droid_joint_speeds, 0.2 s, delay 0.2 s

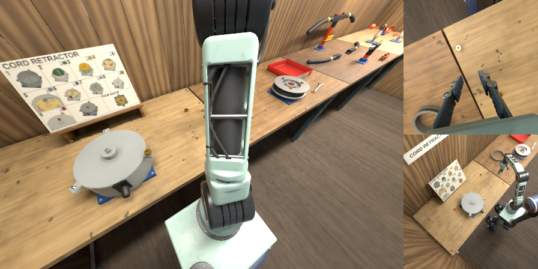R joints 20 20 -20 95 7 66 145, 422 -282 1042, 0 0 -100, 12 99 0, 46. Torso joints 330. Base. Camera -15 95 1461, 54 -34 -77, -52 -85 0

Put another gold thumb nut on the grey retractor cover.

[0.21, -0.05, 0.15, 0.34, -0.06, -0.30, -1.21, 0.66, 0.000, 0.000, 0.000, 0.00]
